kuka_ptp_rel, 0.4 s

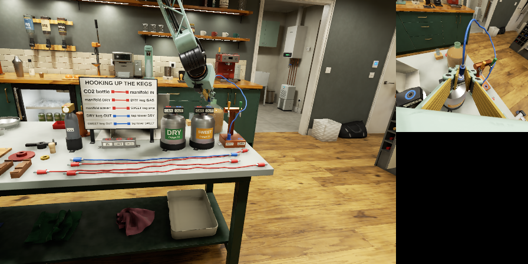R joints -26 51 99 -58 -34 31, 891 587 281, 40 71 -58, 87 -49 0, 17. Torso joints 225. Camera 613 -580 497, 18 93 -33, 98 -18 5

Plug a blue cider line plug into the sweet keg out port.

GRIP(0.0)
